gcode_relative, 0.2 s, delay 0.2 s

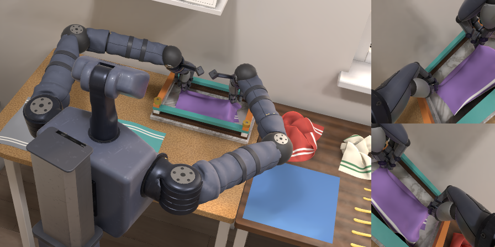R 678 -84 870, 0 0 -100, 88 47 0, 0, tips 15 42 124, 22 50 126, 5 43 123, -13 47 122, -27 49 109. L 631 86 870, 0 0 -100, -100 -4 0, 0, tips 15 -42 124, 22 -52 126, 2 -46 125, -13 -47 121, -27 -48 110. Base. Camera -729 -630 2144, 65 33 -69, 52 -85 8

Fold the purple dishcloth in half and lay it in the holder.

T1 G91 G1 X8.9 Y1.8 Z-8.7
T2 G91 G1 X8.3 Y2.0 Z-8.6
